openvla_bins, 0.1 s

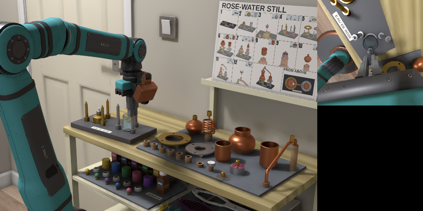R -92 25 1612, 0 95 30, 78 -19 60, 10. Camera 598, 0 -96 -29

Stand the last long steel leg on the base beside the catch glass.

128 128 128 128 128 128 0
